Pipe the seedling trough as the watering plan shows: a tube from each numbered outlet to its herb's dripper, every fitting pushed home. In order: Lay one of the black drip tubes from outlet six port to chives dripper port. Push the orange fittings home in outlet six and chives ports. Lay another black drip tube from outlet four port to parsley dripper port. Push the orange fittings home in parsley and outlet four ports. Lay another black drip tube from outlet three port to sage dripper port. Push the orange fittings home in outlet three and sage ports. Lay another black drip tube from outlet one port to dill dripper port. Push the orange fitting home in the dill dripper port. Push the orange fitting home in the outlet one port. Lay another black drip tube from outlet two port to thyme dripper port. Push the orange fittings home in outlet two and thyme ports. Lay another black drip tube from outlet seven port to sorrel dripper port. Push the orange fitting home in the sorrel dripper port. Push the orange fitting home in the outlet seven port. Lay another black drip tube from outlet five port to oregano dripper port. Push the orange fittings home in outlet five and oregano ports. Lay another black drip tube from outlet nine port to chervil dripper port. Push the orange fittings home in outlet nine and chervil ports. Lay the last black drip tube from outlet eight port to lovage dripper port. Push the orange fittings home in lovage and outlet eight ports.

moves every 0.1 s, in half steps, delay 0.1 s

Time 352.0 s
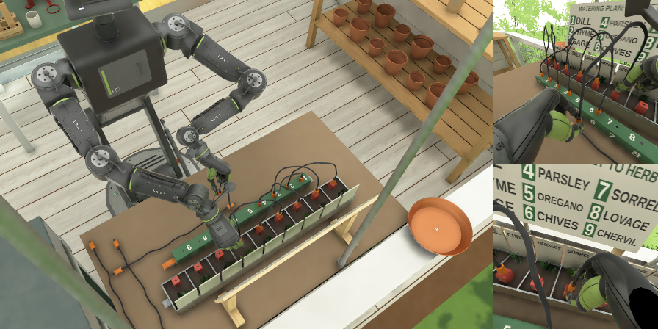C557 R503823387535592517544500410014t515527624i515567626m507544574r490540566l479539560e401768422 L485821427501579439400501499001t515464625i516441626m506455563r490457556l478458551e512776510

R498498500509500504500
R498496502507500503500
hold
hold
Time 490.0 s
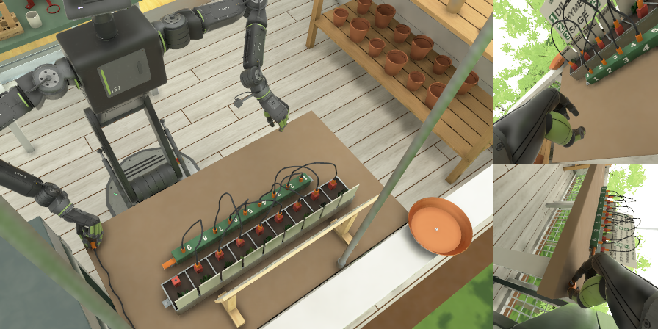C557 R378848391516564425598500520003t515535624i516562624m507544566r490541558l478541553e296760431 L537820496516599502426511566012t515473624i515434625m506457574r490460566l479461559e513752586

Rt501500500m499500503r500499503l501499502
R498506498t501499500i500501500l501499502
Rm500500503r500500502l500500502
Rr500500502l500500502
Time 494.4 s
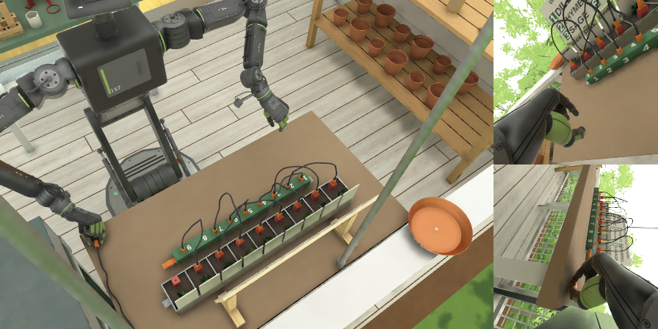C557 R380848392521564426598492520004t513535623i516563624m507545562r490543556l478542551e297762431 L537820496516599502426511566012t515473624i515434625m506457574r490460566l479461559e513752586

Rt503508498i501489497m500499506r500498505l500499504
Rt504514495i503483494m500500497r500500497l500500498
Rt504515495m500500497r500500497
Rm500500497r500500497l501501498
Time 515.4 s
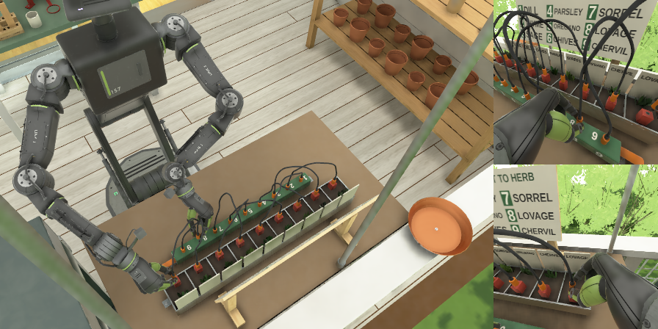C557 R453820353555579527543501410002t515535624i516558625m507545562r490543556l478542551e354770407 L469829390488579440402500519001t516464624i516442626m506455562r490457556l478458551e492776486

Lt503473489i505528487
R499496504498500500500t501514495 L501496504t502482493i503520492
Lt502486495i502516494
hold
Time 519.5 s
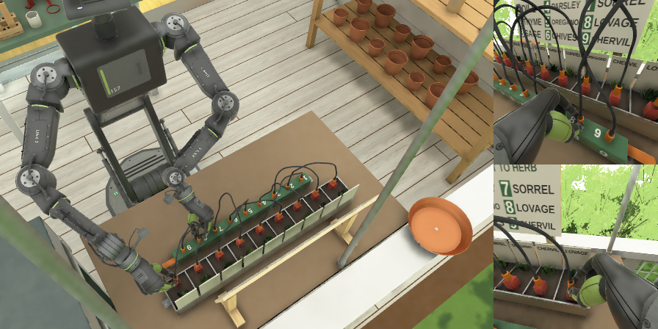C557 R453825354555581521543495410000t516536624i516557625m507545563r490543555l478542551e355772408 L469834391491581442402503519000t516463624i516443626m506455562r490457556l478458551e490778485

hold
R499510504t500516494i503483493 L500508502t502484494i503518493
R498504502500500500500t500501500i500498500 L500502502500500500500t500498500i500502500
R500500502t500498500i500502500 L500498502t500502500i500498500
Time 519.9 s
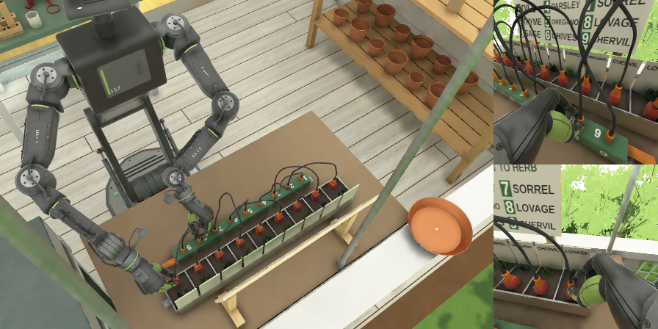C557 R453825354555581521543495410000t516536624i516558625m507545563r490543555l478542551e354772408 L469834391491581442402503519000t516464624i516442626m506455562r490457556l478458551e490778485

R500500502t500497500i499504500 Lt500504500i500496500
R503496504499500506500t500493499i500508499m500500502r500499502l500499501 L502496500506500499500t500509500i499491499m500500502r500501502l500501501
R503490506497500517500t499492500i499508500m500498504r500498504l500499504 L502492500516500499500t500509500i499491499m500501505r500502504l501502503
R505484507494500525500t499494500i499505500m499499507r500498507l501498506 L500486498524500500500t500505500i499495499m500501508r500503505l501503504
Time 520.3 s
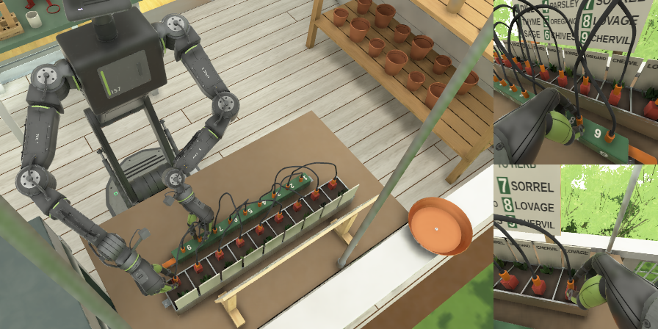C557 R453825353552583521543496410009t516531624i515563625m507545564r490542556l478541551e354772408 L469834390491583445402503519010t516470624i516436626m506455563r490458557l478459552e490778485

R505484507493500530500t499498500m499500504l501500504 L500486498526500499500m500500505r500501506l501501505
R505488505496500523500i500499500m500500503l501500502 L502490498522500498500t500499500i500501500m500500502l500501504
R503492504498500513500t500501500m500500502r500500502l500500502 L500494500m500500502r500500504
Ri500499500r500500502 Li500501500l500500502
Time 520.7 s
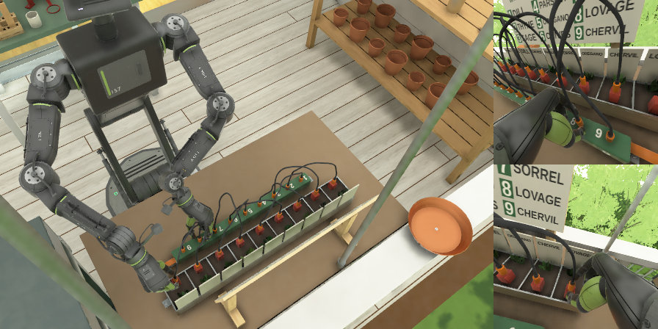C557 R453824353536591518544501410014t515527624i515567625m506543569r490541563l478540556e360766406 L469832390492591460402500520014t516473624i515433625m507456569r490459563l479461557e486774481

Rm500500502 Lm500500502r500500502
Rm500500502r500500502l501500502 Lm500500502l501500502
Rm500500502 Lm500500502r500500501
Rm500500502 Lm500500502l500500501
R501498504m500500502l500499501 L501498504m500500502
R501498506 Le497494494
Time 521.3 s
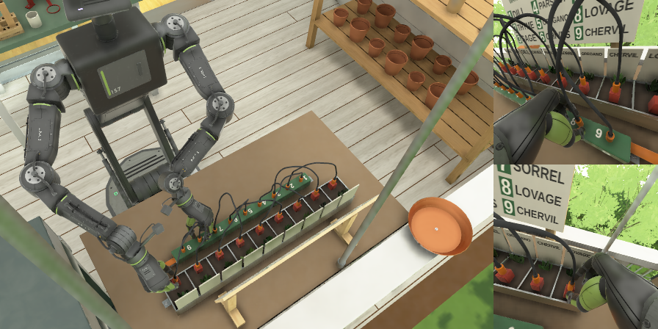C557 R453823353535592518544501410012t515527624i515567625m507543573r490541566l479540559e360765406 L469832390492591460402500520013t516473624i515433625m507457573r490460566l479461560e485774480

hold
L498496502500500502500
hold
L501498504
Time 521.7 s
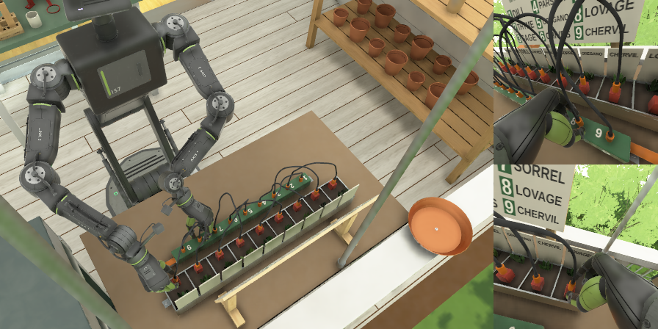C557 R453823354535592518544501410012t515527624i515567625m507543574r490541566l478539560e360765406 L469832390492592461402499519013t516473624i515433625m507457574r490460566l478461560e486773480

R502496502502500502500 L501498504501500504500
R504494501505500503500 L500498502502500510500
R505494503
R503496504 L502496502
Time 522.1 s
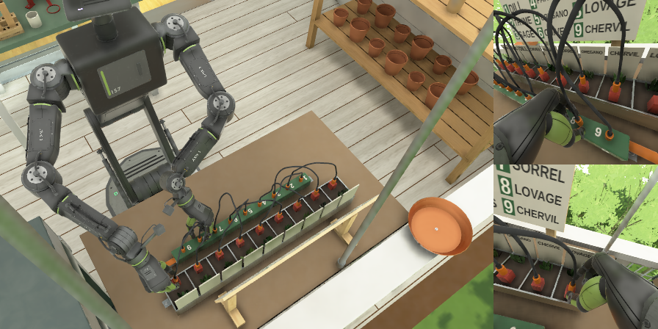C557 R454823353534592520544503410012t515527624i515567625m507543574r490541566l478539560e362765406 L469832390488591462402495519013t516473624i515433625m507457574r490460566l478461560e486773481

hold
hold
R500496500507500503500t500504500i500495500 L502498502501500504500t499496500i500505500
R500496500511500504500 L502498502501500506500t499495500
R503496504507500503500i501495500 Li500505500
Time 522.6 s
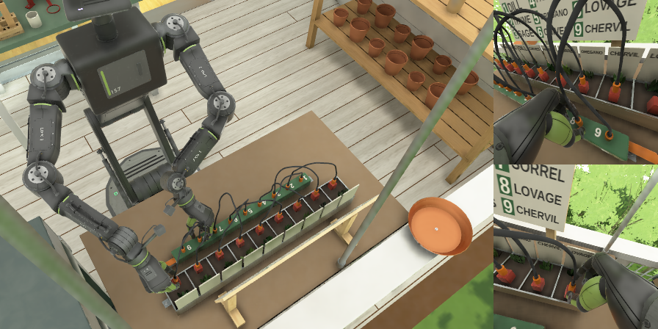C557 R454823353533592522544506410011t515528624i515566625m507543574r490541566l478539560e363765406 L469832390487591462402494519012t515472624i515434625m507457574r490460566l478461560e486773481

R501498504502500502500t500503500i501495500 L503498504t500496500i500505500
Rt500503500i501495500 Lt500496500i500505500
Rt500503500i500495500m500501501 Lt500496500i500505500
Rt500499500i500499500 Lt501494498i501507498
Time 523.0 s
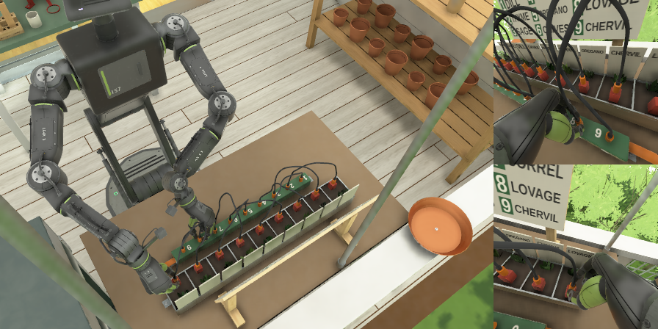C557 R454823353532591525544510411004t515532624i516559626m507543574r490541566l478539560e365765407 L469832390485591462402492519003t515467625i515440626m507457574r490460566l478461560e487773481

Rt501514495i502485494m500500499r500500499l501501498 Lt502479492i504522491m500500498r500500498l501500498
R501500504t503529487i506471485m500500497r500500497 L500500502t504466483i507534481m500500497r500500497
Rt505539479i508463477l501500497 L500502502t505462479i508537477m500500497l501500497
R499502504t505538480m500500497r500500497l501500497 L499502504t505464482i508535480m500500497r500500497l501500497
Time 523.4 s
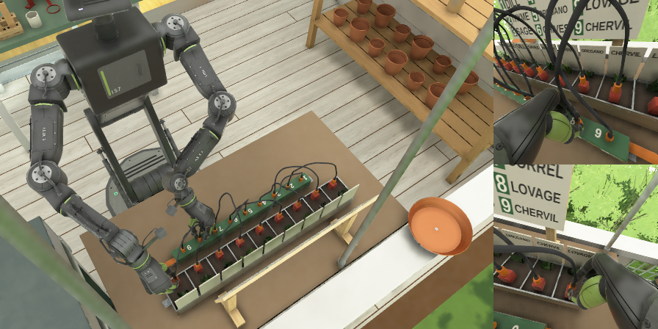C557 R454823353532591525544509411001t515534623i516556625m507544572r490541564l479540558e365765407 L469832390485591462402492519000t515465624i516443625m507457572r490460564l479461558e487773481

R499504504498500500500m500500497r500500497 L499504504t504471487i506529485m500500497r500500497
R495506507491500498500m500500497l500500498 L496508503499500492500t505468484i507533481m500500497r500500497l500500498
R494510509484500493500m500500497r500500497l500500498e475500494 L492510503497500486500t505464481i508536479m500500497r500500497l500500498
Re480500500 L492510503498500490500t505462479i508537477m500500497l500500498
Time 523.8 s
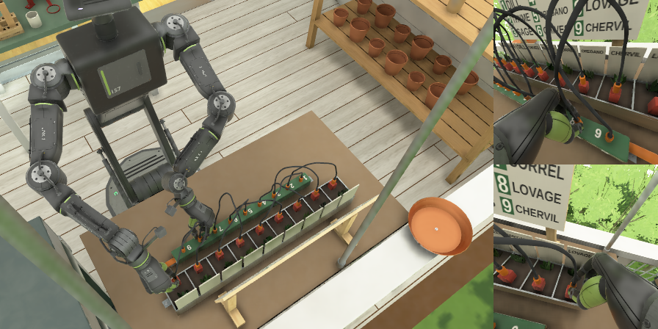C557 R454823353533592523544506410000t515535623i516557625m507544569r490540561l479539555e364765407 L469832390488591461402495519000t515464624i516443625m507456569r490460561l479461555e486773481

R497510505496500499500t506536481m500500497r500501497l500501498 Lt505463480m500500497r500499497l500499498
R498510502 Li508538477m500500497l500499498
R498510502500500502500m500500497r500501498l500501498 Lm500500497
L498510502502500500500m500499498r499499498l500499499
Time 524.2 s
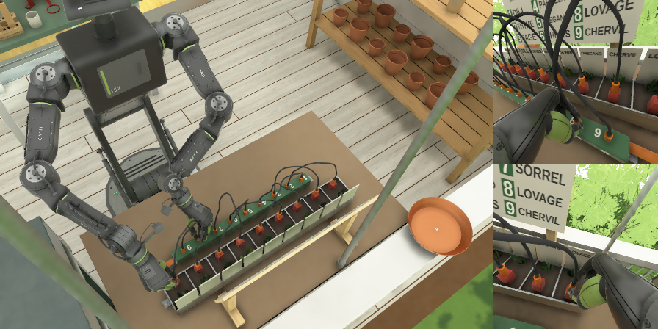C557 R454823354536591517544500410000t515535623i516557625m507544566r490541558l478540553e361765406 L468832390492591460402500519000t515464623i516442625m507456565r490459558l479460552e485773480

Rm500501497r500501498l500501498
hold
Lm500499499r500498499l500499499
R496524503
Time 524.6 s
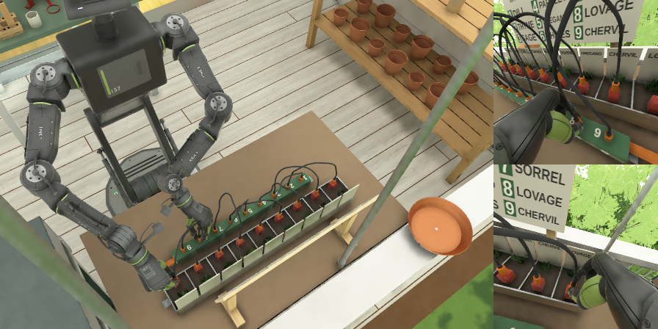C557 R454823354536591518544500410001t515535623i516557625m507545563r490542556l478541551e361765406 L468832390492591460402500519000t515464623i516442625m507455563r490458556l478459552e484773480

R494536503
R494536503
hold
hold
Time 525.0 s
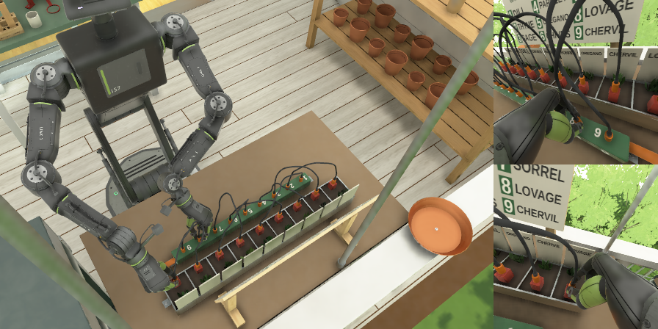C557 R453825353537591517544499410001t519535623i516556625m507545563r490542556l478541551e361766407 L468832390492591460402500519000t515464623i516442625m507454562r490457556l478458551e484774480

hold
R497516505 L496526503
R497508505 L494538501
L494538503
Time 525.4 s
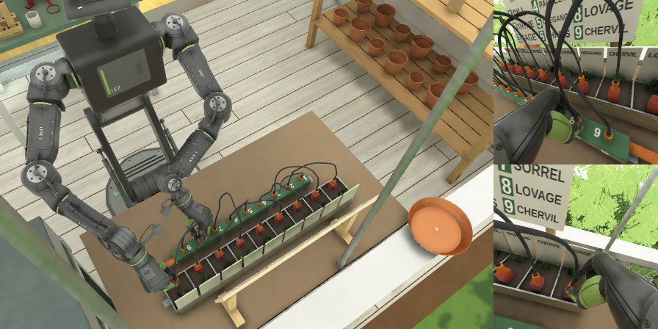C557 R453825353537591517544500410001t519535623i516556625m507545563r490542556l478541551e361766406 L468834389492591459402500519000t516462623i517443625m507454562r490457556l478458551e483775479

R497508505
L499516516t501473484
hold
Lt494517505i498488502m499502509r500503507l501502506
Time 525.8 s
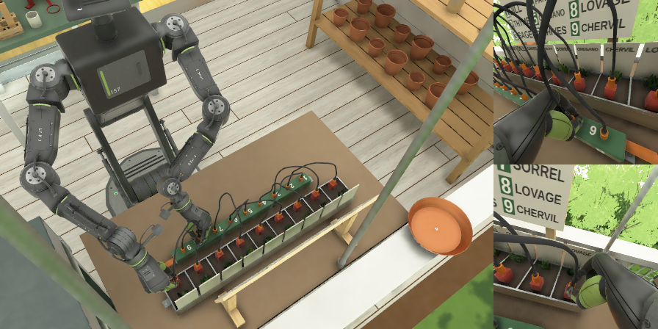C557 R453825353537591518544500410001t519535623i516556625m507545563r490542556l478541551e360766406 L467836388492591459402500520000t522453620i517448624m507454562r490457556l478458551e482776479

L503510514t493519505i498485502
L502508510r500502506
Lt497512502i497486502m500500503
Lt496510501i497490501m500500503r500500502l500500502
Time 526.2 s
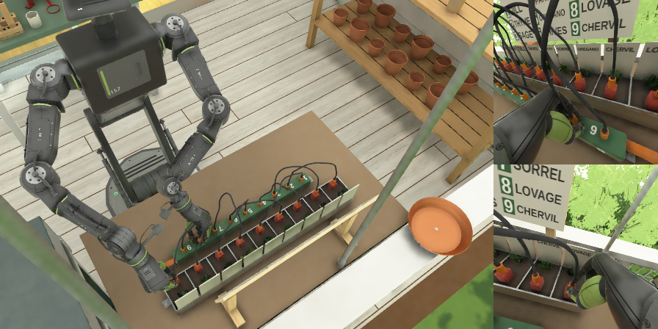C557 R453825353536591517544500410001t519535623i516556625m507545563r490542556l478541551e360766406 L467836388492591460402500519004t518466624i517439625m506456571r490460563l479460557e482775479

L501508508t496509501i497491501r500500502
L501506508t496508500i498492501m500500502r500500502l500500502
Lt496507500i498493501m500500501r500500502
L503506506t496506500
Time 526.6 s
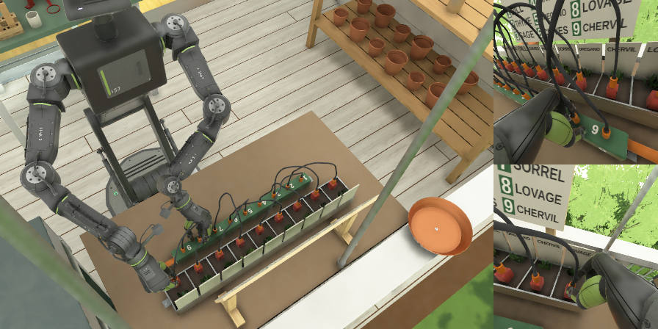C557 R453825353537591517544500410001t519535623i516556625m507545563r490542556l478541551e360766406 L467835389492591460402500519014t516474624i515433625m506456574r490460565l478460559e483775480

L503500506t497502500i499497500
L505494507t500491499i501507499m500500499r500500499
L505490507t502480495i503518495m500500497r500500497l500500498
L505484505t504471491i505527491l501500497
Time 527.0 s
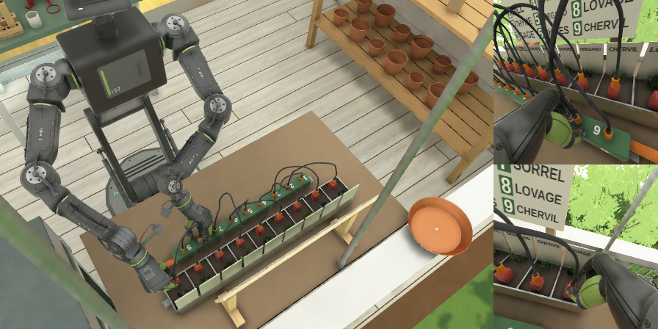C557 R453825353537591517544500410001t519535623i516556625m507545563r490542556l478541551e360766406 L468835390492592461402500519011t514471624i515435625m506457574r490460565l478460559e483775480

L505482505t500505502i499495502m500500501r500500501l500501501
L505482503t499510502i498491502l500500502
L503490504t499511503i497490502l500500502e502492498
Lt500506501i499495500m500500501r500500501e500494498
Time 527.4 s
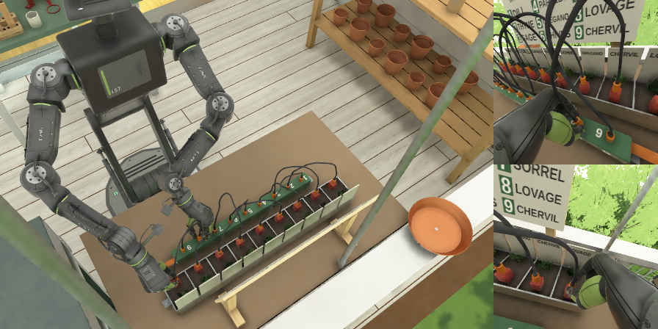C557 R453825353536591517544500410001t519535623i516556625m507545563r490542556l478541551e360766406 L469832390492592461402500519013t515473624i515433626m506457574r490460566l478461559e485773480

Lt500501500i499500500
Lt500498500i500502500
Lt500498500
Lt500499500
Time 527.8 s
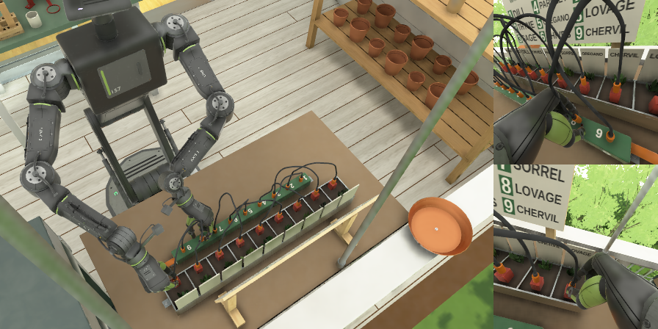C557 R453825353536591517544500410001t519535623i516556625m507545563r490542556l478541551e360766406 L469832390492592461402500519013t515473625i515433626m506457574r490460566l479461559e485773480

hold
hold
hold
hold
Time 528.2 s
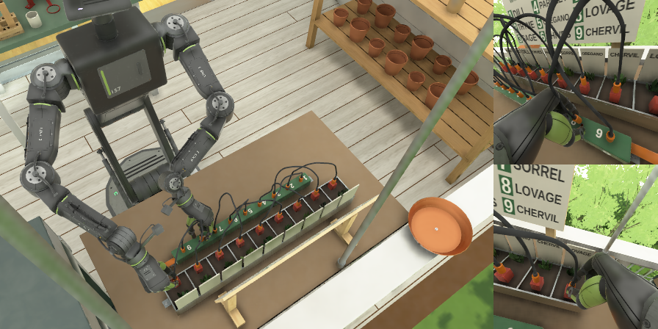C557 R453825353536591517544500410001t519535623i516556625m507545563r490542556l478541551e360766406 L469832390492592461402500519013t515473625i515433626m506457574r490460566l479461559e485773480

L505498505
L509496506
L511494506
L509494504
